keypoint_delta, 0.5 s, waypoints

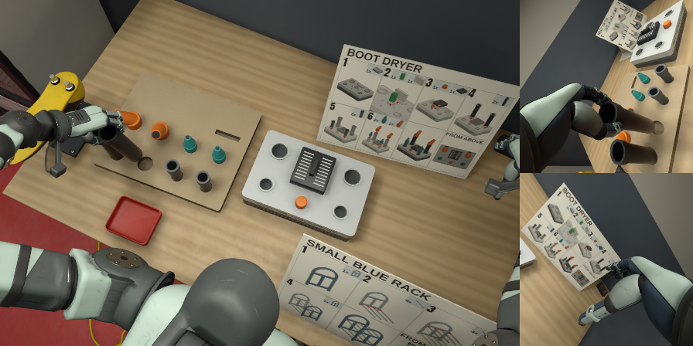R 452 750 287, 0 100 0, 23 0 97, 81, tips 13 -10 103, 18 89 104, 3 90 105, -11 90 102. L -327 875 415, 11 99 10, -79 15 -60, 38, tips 13 -17 104, 20 -67 105, 5 -69 105, -8 -35 48. Base. Camera 1124, 1 94 35, 100 -1 0

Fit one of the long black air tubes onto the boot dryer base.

R499500500 L529434457573489541551471507t502477493i499511498m500513497r499499499 B500500500
